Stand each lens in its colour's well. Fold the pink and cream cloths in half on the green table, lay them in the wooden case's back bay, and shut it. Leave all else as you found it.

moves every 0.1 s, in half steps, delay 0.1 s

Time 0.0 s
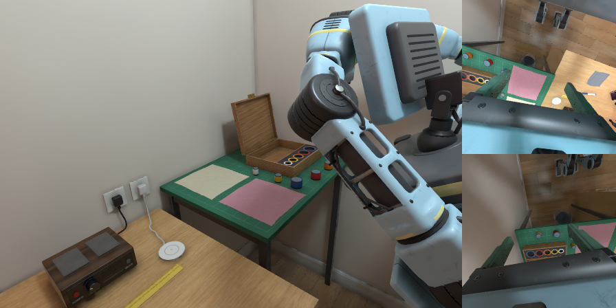C521 R639551499501600500442500418110e702521464 L569544430500600500443500418110e539526370

hold
R500494500e503504508 L500494500
R501482499e507502521 L501480499e504480496
R501466499e509492528 L503464497501500501500e507464496
R503454500501500501500e506480525 L504452499e510456496
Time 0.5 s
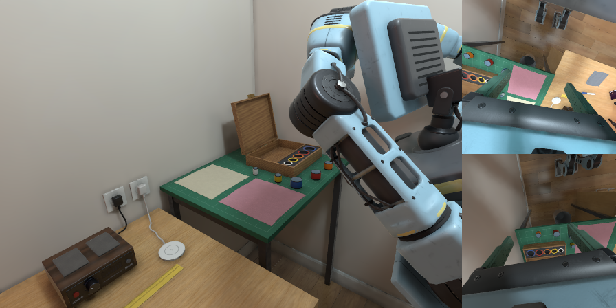C521 R639548499501600500442501418110e703521466 L570541430500600500443500418110e540524369

R501446499e503472520 L501446499e516452498
R501450499e503468514 L500452500e511454497
R501454499e503464511 L500456500e510456496
R500460500e503464508 L500458500e508458497
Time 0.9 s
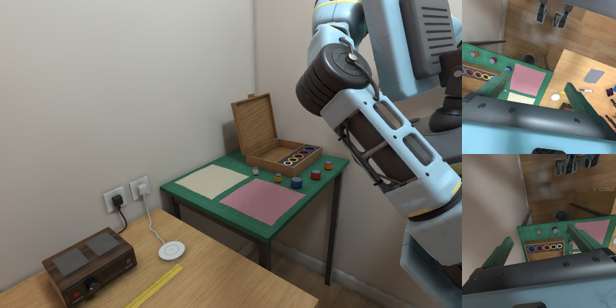C521 R640537498500600501442501418110e703515470 L570530430500600501443500418110e543514369

R500462500e503464508 L500460500e508460497
R499466501e503466511 L499466501e506462497
R497476503499500499500e503468514 L497478503e499468496
R496494504e502484513 L496494504499500499500e496484499
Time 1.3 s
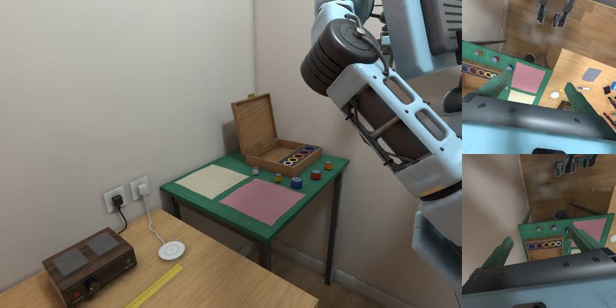C521 R639528499500600501442501418110e704507472 L570521430500600501443500418110e544505368

L496504504
R499504501
L501496499
hold
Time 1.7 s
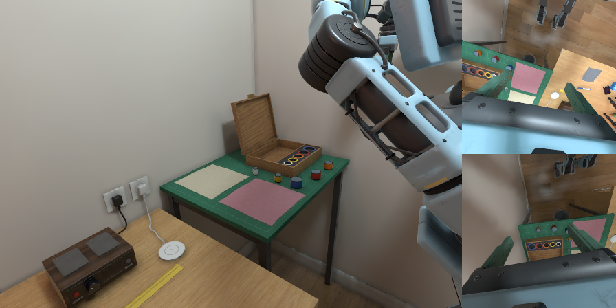C521 R639529499501600500442501418110e704505474 L569522431501600500443500418110e544503368

B500500501
B500500509
B500500524
B500500541
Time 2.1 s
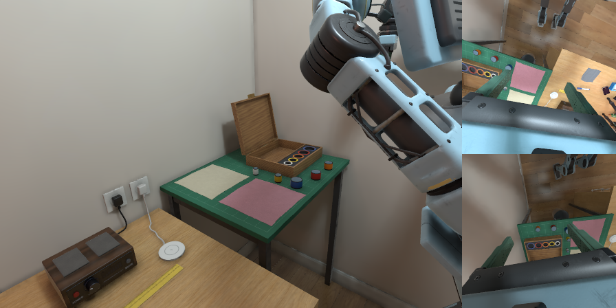C521 R636528499501600500444501417110e703505475 L568521429500600500445500417110e544503367

B500500554
B500500563
B500500566
B500500563
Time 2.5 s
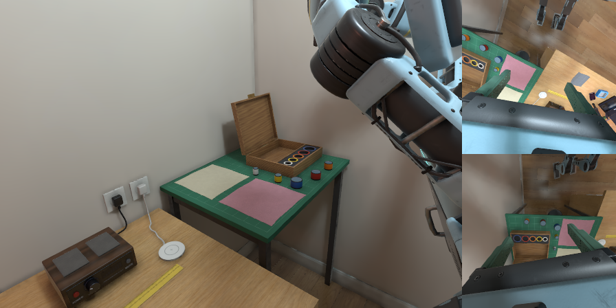C521 R614528497501600501459501409110e685505484 L558521417500600500460500409110e545503353

B500500554
B500500542
B500500527
hold
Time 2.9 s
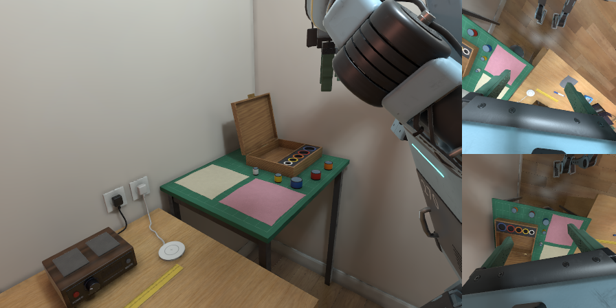C521 R593528492501600501474501403110e663505491 L551521404501600500475500403110e548503336

hold
R501502501500500500495 L500500500 B500500500
R496508507501498501500 L497506497500496500500
R490518513501496504483e506502500 L491514492500490500496e495496485
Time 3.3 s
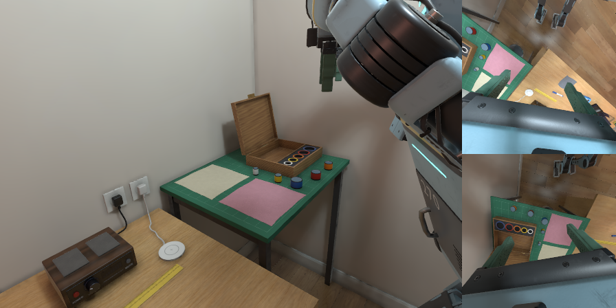C521 R593529492500600501474501403105e662505491 L551522404500600500475500403110e548503336

R482536524503492508500e511502497 L486524486500482500500
R477550536506488511480e510516510 L481530479500474500496
R470566546506484514500e505542530 L476540474500468500500
R463576553506482517483 L473548471500464500496
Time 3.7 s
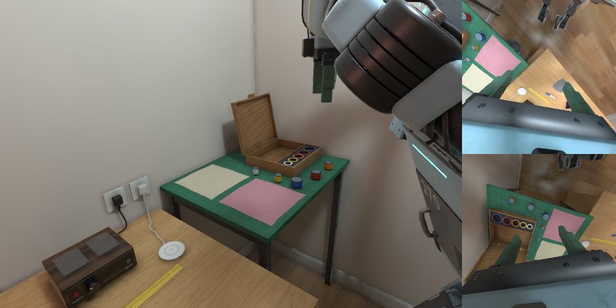C521 R588538499494600504482502402071e664507492 L548527400500600500491500400102e546503331

R458580549507480518500 L471550469500464500500
R457578542509478517497 L471548469500462500496
R454576530512474517500 L471548469500462500500
R449574523512472517500 L471548469500462500496
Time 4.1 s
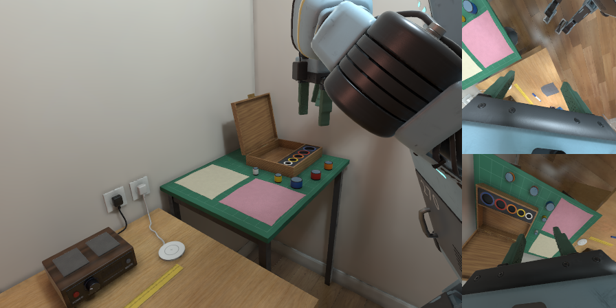C521 R579555509480598506498506400056e664521501 L541539393500600500520500402094e540507321

R448572516512472517500 L471548469500462500500e487512456
R448570511512472517500 L471550469500464500497e488512458
R449564501512472517500 L473548468500464500500e488514461
R449556492512472517500 L473548468500462500496
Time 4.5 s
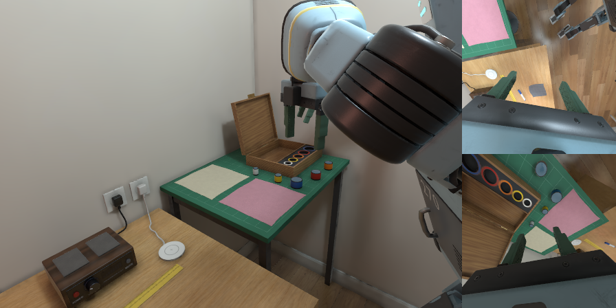C521 R567571512466594509518515403056e661536507 L535550386500600500546500411087e537510312

R449550484513472515500 L470548468500462500500
R449546475513470515500 L471550469500462500496
R449544473512470517500 L471550469500462500500
R450540471512472517500 L471548469500464500496
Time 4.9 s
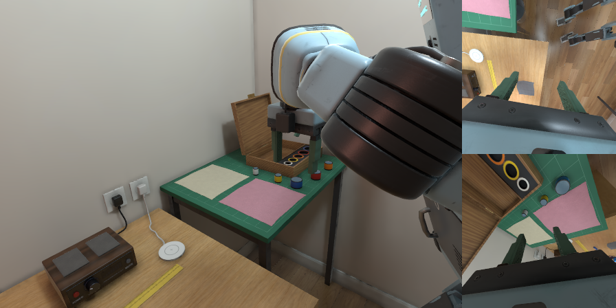C521 R556582507453588508537527411056e658545510 L529561379500600500570500429079e534514304

R451536467512472517500 L471548469500464500500
R451532461512472517500 L471550469500462500496e497514469
R455526454512472517500 L471550469500462500500
R457520450512472517500 L471548469500462500496
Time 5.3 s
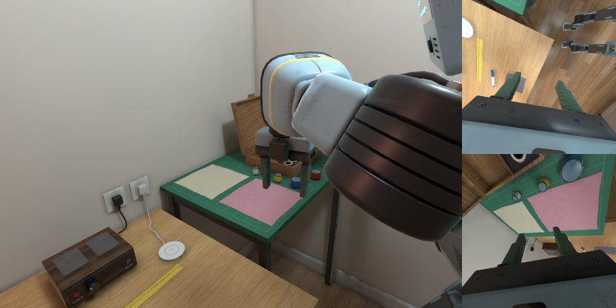C521 R545589499441581503551540424056e653558512 L523572372500600500587500452071e533518297

R458516446513472518500 L471548469500462500500
R461514443510472518500 L471550469500464500496
R462512441510472518500 L471550469500464500500
R461512443510472518500 L471548469500462500496
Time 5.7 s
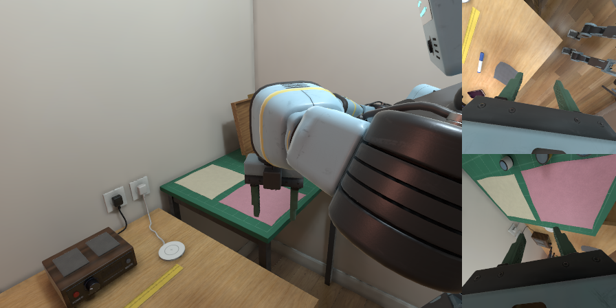C521 R535593485430571495560555442056e645573512 L516584365500600500598500482063e531524290

R465512447510476515500 L471548469500462500500
R472510457509480514500 L471548469500464500500e500514480
R481506471504486510500 L474544472500466500500
R490504482503490506500 L480536478501472501497
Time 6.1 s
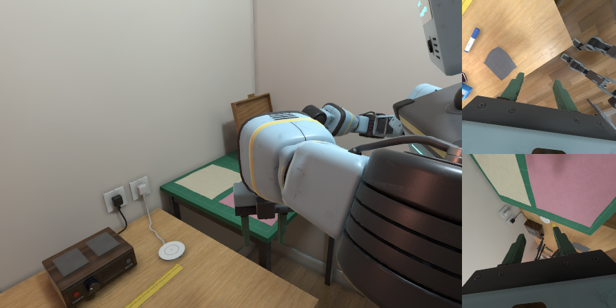C521 R529595476424564488562564455056e641580510 L510593359501600500600499507059e531527286

R494502492 L486526483500480503500
L491516489499488501500
L496508496500494500500
hold
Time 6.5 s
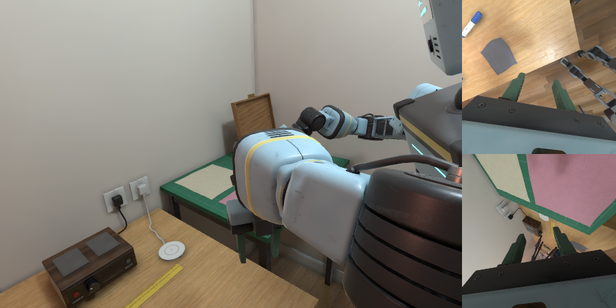C521 R528595475424563487562566457056e639582510 L507599355500600500598500520056e531530283

hold
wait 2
R493496502501500504500
R482490505503498508500
R468482505506498514500
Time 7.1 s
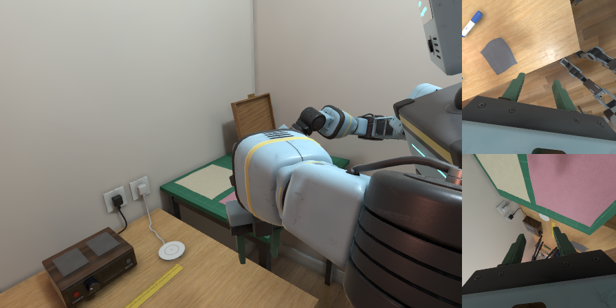C521 R527594475422562487561567458056e639583509 L507599356500600500598500520056e531530283

R455472506509496522500
R446464507512496528500e473516493
R436456505516496532500e465514494
R428444503520494536500e455518489
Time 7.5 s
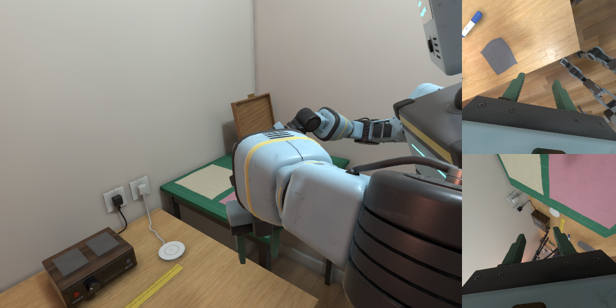C521 R517588476413548489549580465056e632587508 L507599356500600500598500520056e531530283

R421434496526492542500e446518484
R416422489530492546500e439516483
R416412477536490549500e430514480
R417404462543488553500e422510474
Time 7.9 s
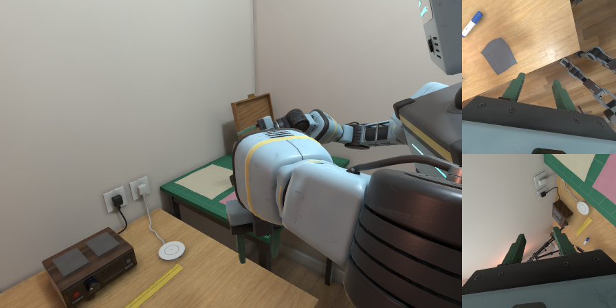C521 R502574475403524490526595482056e622590505 L507598356500600500598500520056e531530283

R421392443549488556500e416500469
R429386423555488558500e412492465
R438382403559488560500e407484461
R446384386558486558500e406472456
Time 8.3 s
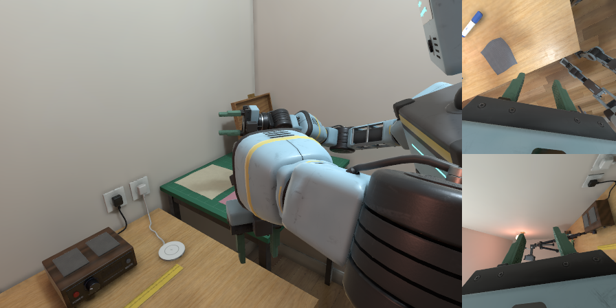C521 R485552464402488483485597518056e604589499 L507598356500600500598500520056e531530283

R455388376555482556500e409458453
R465402369553478551500
R475420359555474547500
R486438350560472544500e426430448
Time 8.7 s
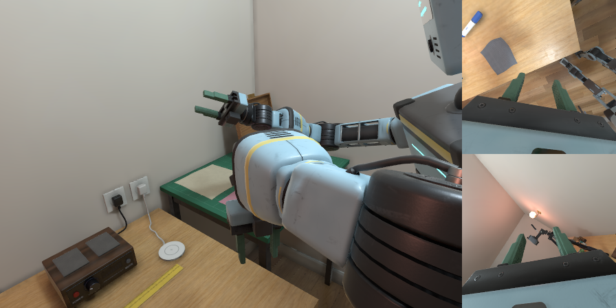C521 R474526434420459455440562551056e580577486 L507599356500600500598500520056e531530284

R496458346564470540500e434426445
R502482349570472534500e444422443
R503500361574474530500e452416440
R505518380577478524500e458412440
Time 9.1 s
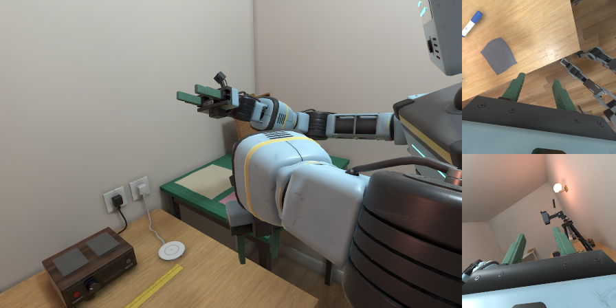C521 R473519405442467426419519555056e570565477 L507599356500600500598500520056e531530283

R504530401577482518500e468414441
R502536426575486514500e478416442
R499536452574490510500e486420442
R497534475569494509500e492428445
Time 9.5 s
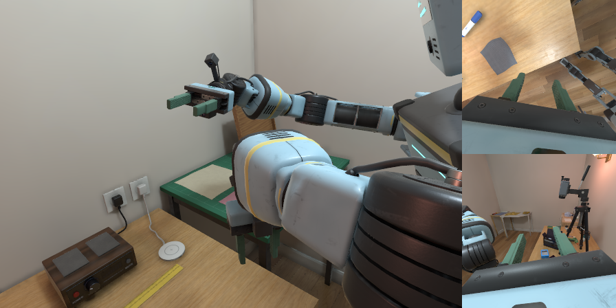C521 R474525383456507410412477541056e563547464 L507599356500600500598500520056e531530283

R494530492564498506500e499432449
R492524506558502503500e501442453
R493510516551506505500e504448459
R495508520544506503500e504462465
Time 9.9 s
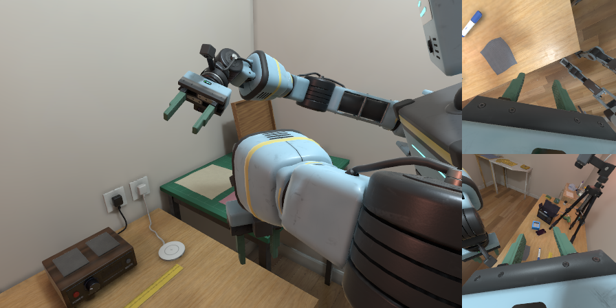C521 R472531380456546423413456523056e562532452 L507599356500600500598500520056e531530283

R496502521535506501500
R498496520527506501500
R499502516520506500500
R499498507511504500500
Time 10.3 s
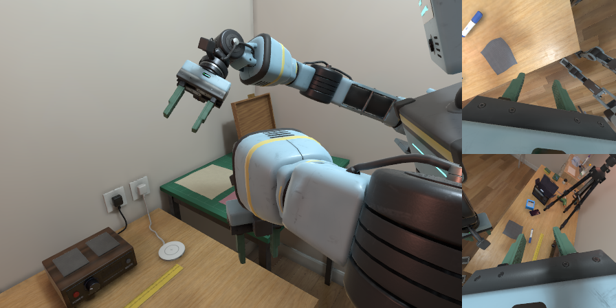C521 R471532385452565441415449513056e563525446 L507599356500600500598500520056e531530284

hold
R500500500
hold
hold
hold
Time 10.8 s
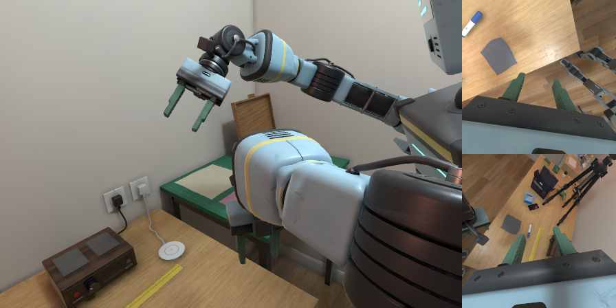C521 R471532386451568445415449512056e564523444 L507599356500600500598500520056e531530283

B502499495
B505497486
B509495475
B512494465
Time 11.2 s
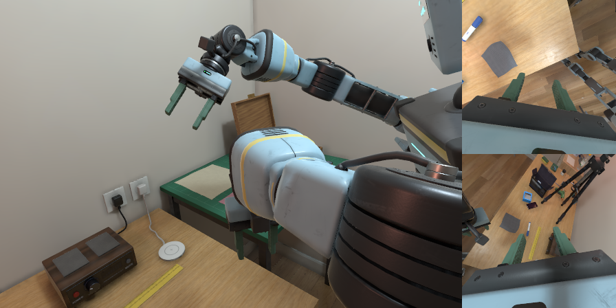C521 R471532394449567447416449516056e565523449 L505598362500600500599500516056e526530289

B515492456
B518490448
B521488441
B523487435
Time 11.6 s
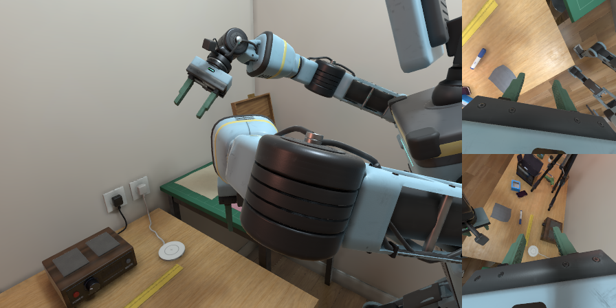C521 R470532420442567454419449527056e570523460 L501598384500600500600500503056e514530306

B525486429
B526485425
B526484422
B527484421
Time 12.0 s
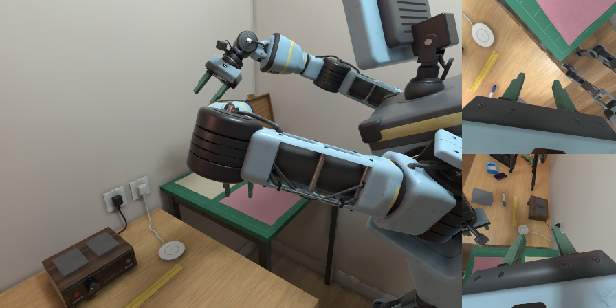C521 R477532465434567468426449544056e583523481 L499599423500600500598500481056e496530342

B527484421
B527484423
B525485425
B524486429
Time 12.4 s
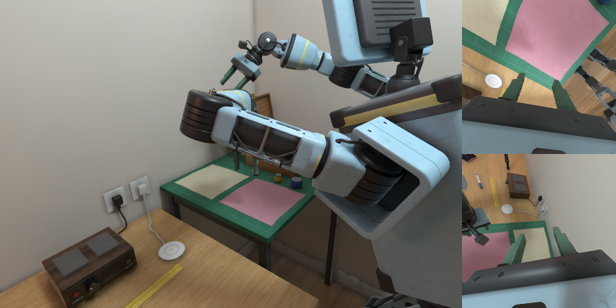C521 R497532510428567484439449560056e604523500 L508599464500600500591500459056e485530387

B523487434
B521488441
B518490449
B515492457
